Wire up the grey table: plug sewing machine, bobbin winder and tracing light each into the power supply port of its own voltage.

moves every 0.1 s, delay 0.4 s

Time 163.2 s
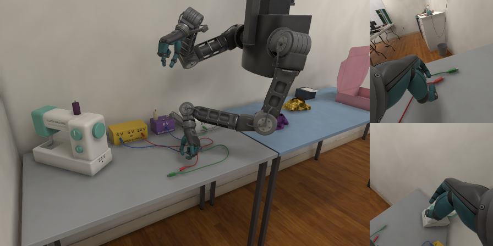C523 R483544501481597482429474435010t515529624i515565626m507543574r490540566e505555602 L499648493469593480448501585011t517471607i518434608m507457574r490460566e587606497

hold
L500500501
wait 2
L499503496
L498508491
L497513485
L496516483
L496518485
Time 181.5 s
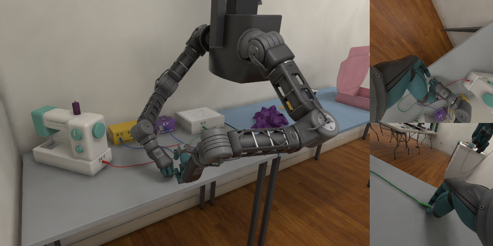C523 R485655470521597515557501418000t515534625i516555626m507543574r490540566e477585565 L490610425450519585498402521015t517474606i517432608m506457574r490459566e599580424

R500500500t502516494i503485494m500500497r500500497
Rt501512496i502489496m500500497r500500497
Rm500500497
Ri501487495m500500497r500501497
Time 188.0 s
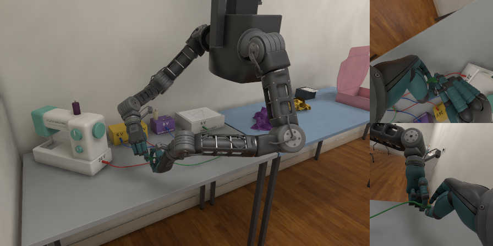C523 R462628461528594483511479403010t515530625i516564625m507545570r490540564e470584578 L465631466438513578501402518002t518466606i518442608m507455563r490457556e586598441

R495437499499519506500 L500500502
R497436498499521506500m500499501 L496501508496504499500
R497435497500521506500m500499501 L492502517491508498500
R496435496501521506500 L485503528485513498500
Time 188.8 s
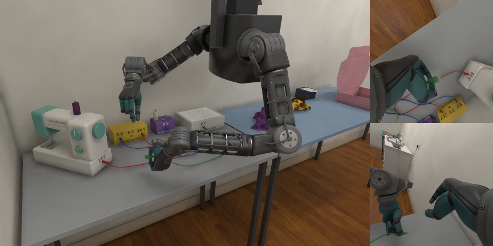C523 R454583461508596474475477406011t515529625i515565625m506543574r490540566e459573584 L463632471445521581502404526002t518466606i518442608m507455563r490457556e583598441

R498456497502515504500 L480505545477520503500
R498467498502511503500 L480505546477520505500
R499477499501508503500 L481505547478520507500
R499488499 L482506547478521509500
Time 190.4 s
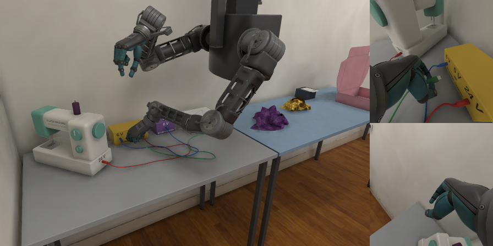C523 R450544459484597480439474425011t515529625i515565625m506543574r490540566e454551565 L437650537483591538585494553002t518466606i518442608m507455563r490457556e529596465

hold
hold
L498500503
L496500506499500500500
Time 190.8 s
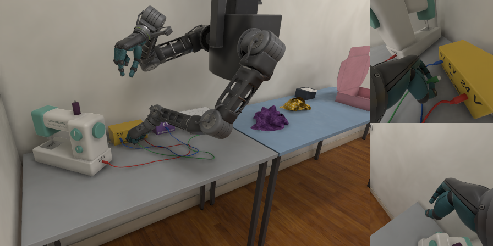C523 R451544459484597480439474425011t515529625i515565625m506543574r490540566e454551565 L436653539481591536588500548002t518466606i518442608m507455563r490457556e529596467

L494499510499500499500
L493499512499499499500
L494500511499499499500e489494511
L495500509e488493506
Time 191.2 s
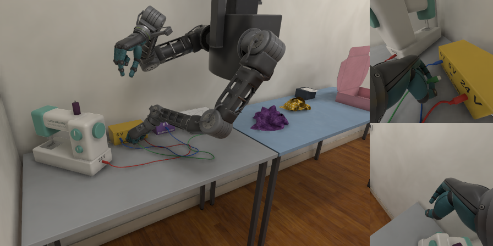C523 R451544459484597479439474425011t515529625i515565625m506543574r490540566e454551565 L436653539481591536588500548002t518466606i518442608m507455563r490457556e529596467

L496499506e489493503
L497500505e491494502
L498500504e492494501
L498499503e492495500
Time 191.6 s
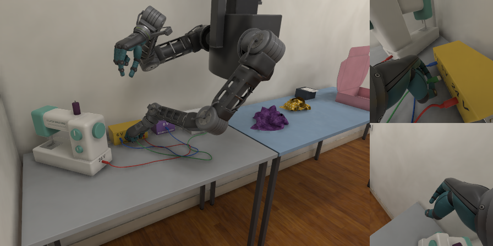C523 R451544459484597480439474425011t515529625i515565625m506543574r490540566e454551565 L433653544481592534587500549002t518466606i518442608m507455563r490457556e526594472

L498499504e493495500
L498499504e493495501
L498498504
hold
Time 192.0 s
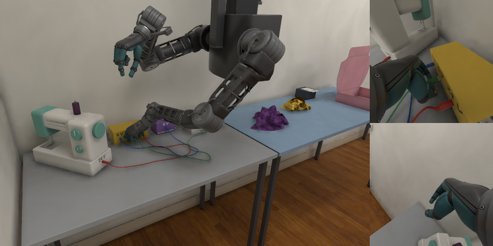C523 R451544459484597480439474425011t515529625i515565625m506543574r490540566e454551565 L432653546481592534587500549002t518466606i518442608m507455563r490457556e522592473

hold
L500499500e498498496
L502500496e498497491
L502501495500500499500e497496492
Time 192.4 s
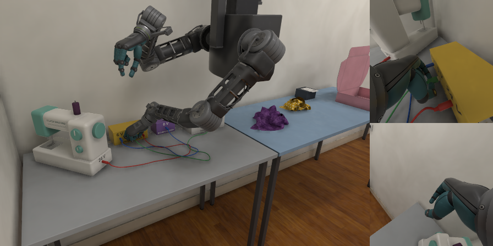C523 R451544459484597479439474425011t515529625i515565625m506543574r490540566e454551565 L432653546481592534587500549002t517466606i518442608m507455563r490457556e519590473

L501502497e496495496
L499503500e496496500
L498501503
L498500504
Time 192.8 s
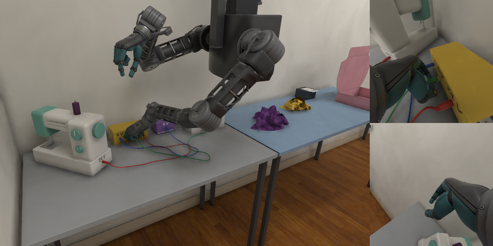C523 R450544459484597480439474425011t515529625i515565625m506543574r490540566e454551565 L433653545481592534587499549002t518466606i518442608m507455563r490457556e519589471

L498499504
L498499504
L497499504
hold
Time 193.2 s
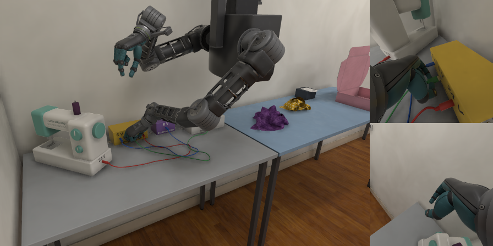C523 R450544459484597480439474425011t515529625i515565625m506543574r490540566e454551565 L432654546482592534587499549002t518466606i518442608m507455563r490457556e517588471

L498498504
hold
hold
L498499504
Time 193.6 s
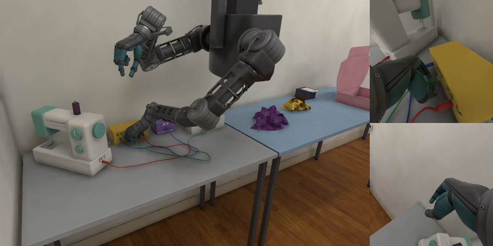C523 R451544459484597479439474425011t515529625i515565625m506543574r490540566e454551565 L432654546482593534587499549002t517466606i518442608m507455563r490457556e517588472

L498499505
L498498506501499500500
L499498506
hold
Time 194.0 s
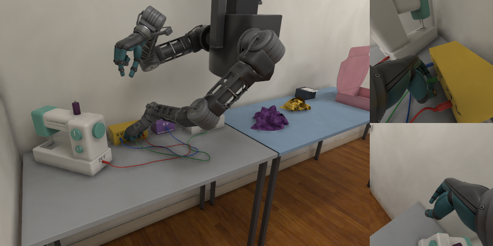C523 R451544459484597479439474425011t515529625i515565625m506543574r490540566e454551565 L432654546482592534587499549002t517466606i518442608m507455563r490457556e517588472

L498499506500500500500
hold
hold
hold
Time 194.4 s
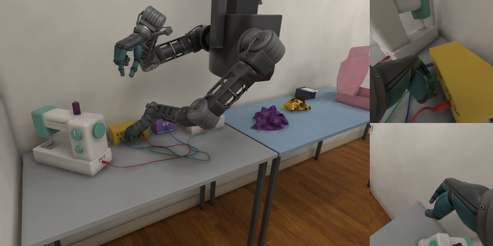C523 R451544459484597479439474425011t515529625i515565625m506543574r490540566e454551565 L432653547482592534586498550002t516466606i518442608m507455563r490457556e517588473

hold
L498498508500500499500
L497497510500500498500
L497497511501499498500
L497497511501499498500
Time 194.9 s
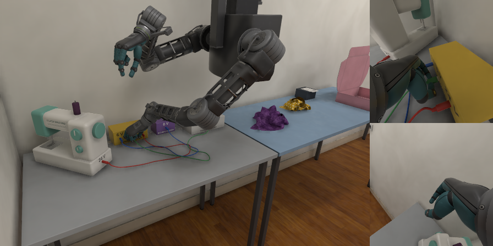C523 R451544459484597479439474425011t515529625i515565625m506543574r490540566e454551565 L432653547482592534586498551002t516466606i518442608m507455563r490457556e517588473

L497497511501499498500
L496496512501499499500
hold
hold
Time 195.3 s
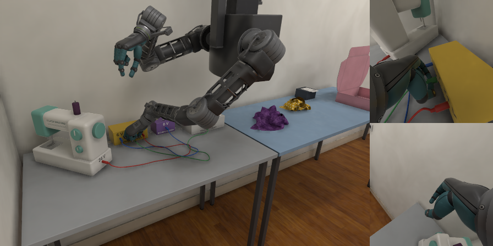C523 R451544458484597479439474425011t515529625i515565625m506543574r490540566e454551565 L432653547484593534585496552002t515466606i518442608m507455563r490457556e516587475

L498498509t507478486i505521486
L498498510
hold
hold
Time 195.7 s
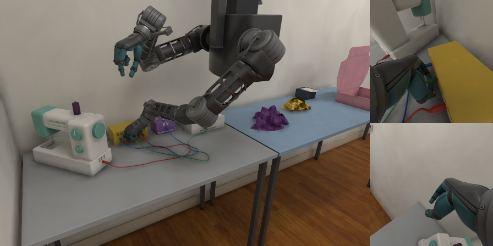C523 R451544459484597479439474425011t515529625i515565625m506543574r490540566e454551565 L431653548485593534584494554002t515466606i518442608m507455563r490457556e516587477

L498498507501502501500
L499499504501503501500
L499499501500503500500
L499500499500503500500
L500500498
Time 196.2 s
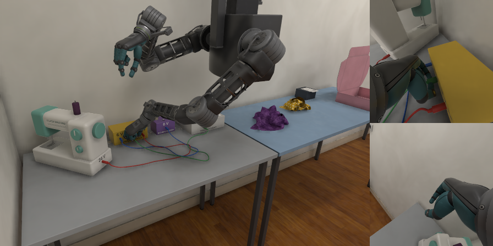C523 R451544458484597479439474425011t515529625i515565625m506543574r490540566e454551565 L431653548485593533584495554002t516466606i518442608m507455563r490457556e516587477

L500501498
hold
L499500498499500500500
hold
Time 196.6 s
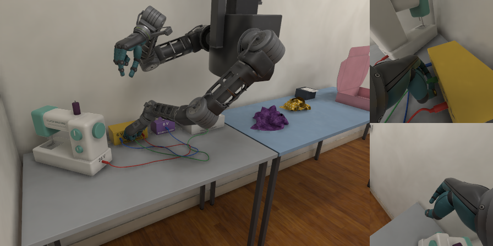C523 R451544459484597479439474425011t515529625i515565625m506543574r490540566e454551565 L431653548485593535586495550002t517466607i518442608m507455563r490457556e516587475

hold
L499500498500500500500t502488493i502511494
Lt499500500i500501500
Lt500502500i500498500
Lt500504500i500497499
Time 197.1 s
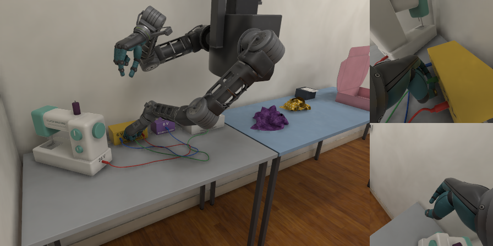C523 R451544459484597480439474425011t515529625i515565625m506543574r490540566e454551565 L431653548485593534587495550003t518467607i518443608m507455563r490457556e516587474

Lt500506501i499494499m500501503r500501502
Lt499505499m500501506r500501505
L500500500r500502506
Lt500498499m500500506r500502506
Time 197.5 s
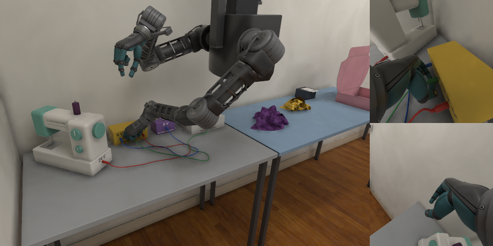C523 R451544459484597480439474425011t515529625i515565625m506543574r490540566e454551565 L431653547485593534587495549006t518469607i518440608m507455563r490457556e516587474

L502494498t499503500i499494500m499500506r500501505
L505484492
L510472482
L517464470m500500501e507496456
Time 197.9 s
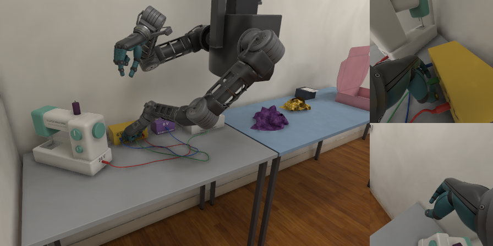C523 R451544459484597480439474425011t515529625i515565625m506543574r490540566e454551565 L431653547485593534587495550013t517474606i517435608m507457568r490459562e516587474

L522459462e510493449
L523458459e514491449
L522460463e515490456
L519466468e513490464
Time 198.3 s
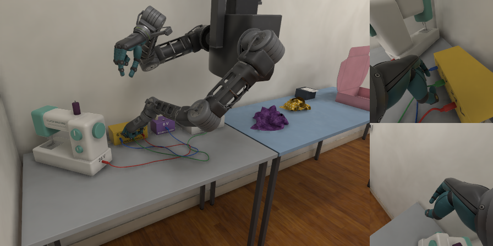C523 R450544459484597479439474425011t515529625i515565625m506543574r490540566e454551565 L434645542485593534587495550019t517477607i517429608m506457574r490460566e517587468

L515473475e510491472
L511480482e508492480
L506487489
hold
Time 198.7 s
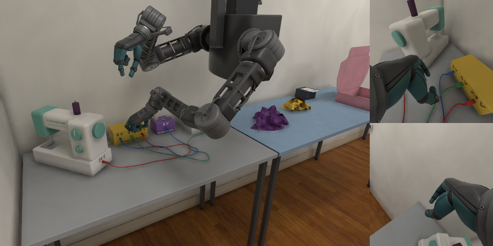C523 R450544459484597479439474425011t515529625i515565625m506543574r490540566e454551565 L443628526485593534587495550019t517477607i517429608m506457574r490460566e522584447

L501500499
hold
hold
hold
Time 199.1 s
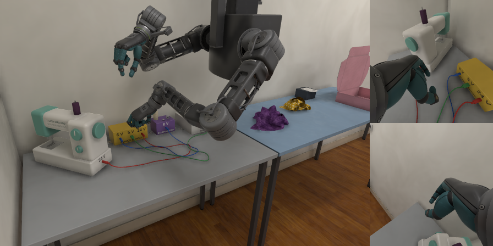C523 R451544459484597479439474425011t515529625i515565625m506543574r490540566e454551565 L447621519485593534587495549019t517477607i517429608m506457574r490460566e526581438

hold
hold
hold
hold
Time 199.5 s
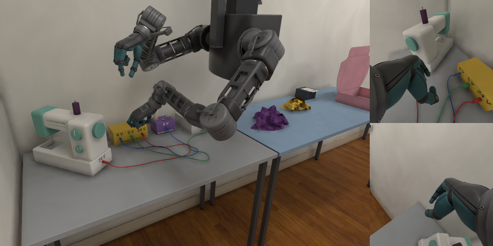C523 R451544459484597480439474425011t515529625i515565625m506543574r490540566e454551565 L447621519486593534587495549019t517477607i517429608m506457574r490460566e526581438

hold
hold
hold
hold
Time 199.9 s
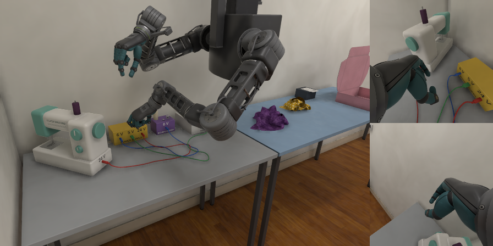C523 R450544459484597480439474425011t515529625i515565625m506543574r490540566e454551565 L447621519486593534587495549019t517477607i517429608m506457574r490460566e526581438

hold
hold
hold
hold
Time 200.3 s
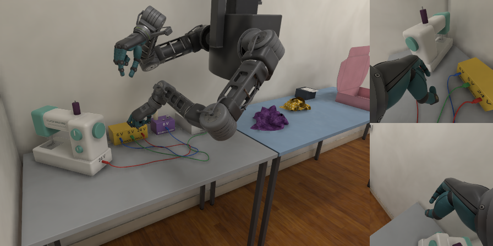C523 R451544459484597480439474425011t515529625i515565625m506543574r490540566e454551565 L447621519486593534587495549019t517477607i517429608m506457574r490460566e526581438

done
